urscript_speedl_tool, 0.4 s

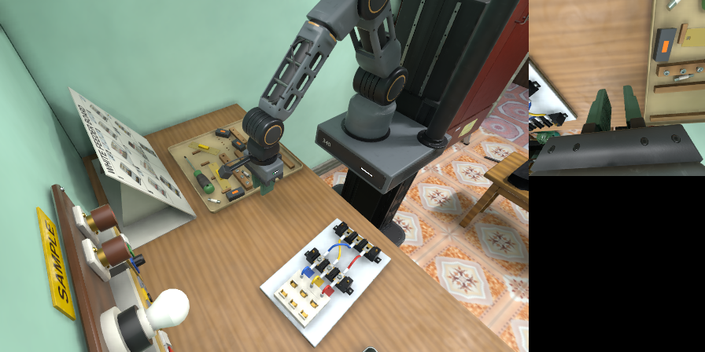R -3 577 524, 0 100 -1, -61 1 79, 22. Base. Camera 1484, 0 72 70, 100 0 0

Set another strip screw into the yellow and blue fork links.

speedl(in_tool([-0.010, 0.226, 0.030, -0.01, -0.01, 0.09]), a=5)
rq_move(196)
set_base([0.000, 0.000, 0.000])
